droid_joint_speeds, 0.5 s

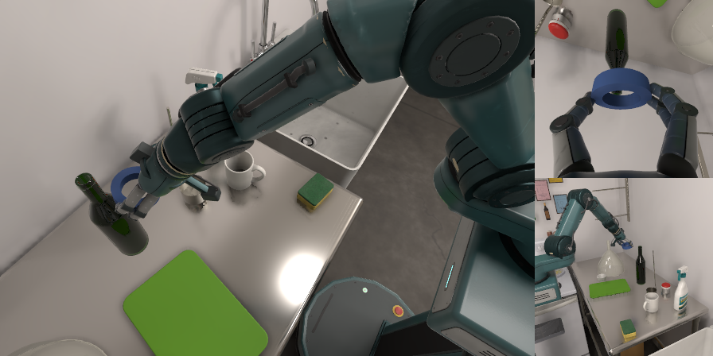R joints -6 -28 35 98 -36 10 -47, 625 269 1230, 58 25 -78, -41 91 0, 65, tips 0 -43 122, 10 37 123, -10 36 123. Torso joints 945. Camera 335 383 1662, 26 -48 -84, -84 -55 6

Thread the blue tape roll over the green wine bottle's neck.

[-0.10, 0.24, 0.79, -1.50, 0.93, 0.60, -1.04, 0.53, 0.000, 0.000, 0.000, 0.000, 0.000, 0.000, 0.000, 0.000, 0.000, 0.000]
